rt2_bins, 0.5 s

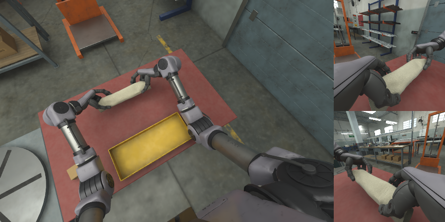R 613 -74 94, -22 63 -74, 91 41 7, 50, tips 18 15 125, 24 83 125, 5 77 125, -12 43 56, -28 40 51. L 613 96 94, -23 -63 -74, -91 41 -6, 51, tips 19 -13 124, 24 -82 125, 5 -75 125, -12 -43 56, -28 -40 51. Base. Camera 209 -27 711, 32 -17 -93, -48 -88 0

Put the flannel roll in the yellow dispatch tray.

0 45 123 136 128 157 130 160 128 128 128 128 128 128 128 128 128 128 128 128 128 128 128 44 122 136 129 155 130 160 128 128 128 128 128 128 128 128 128 128 128 128 128 128 128 128 128 128
